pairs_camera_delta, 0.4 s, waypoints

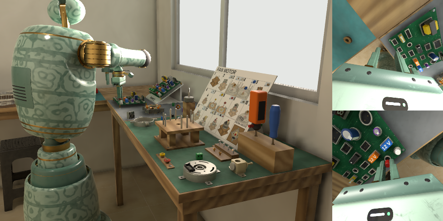R -284 -89 1735, 1 97 24, -17 24 -96, 13. L -366 -182 1873, 0 97 24, 88 12 -46, 41. Base. Camera 389, -1 -97 -24

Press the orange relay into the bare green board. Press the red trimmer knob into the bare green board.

R: position x=+2 y=+12 z=+2 grip=-13 | L: position x=+0 y=+0 z=+0 rotation rx=+0.0 ry=-0.1 rz=+0.0 | base forward=+0 left=+0 turn_left=+0.0
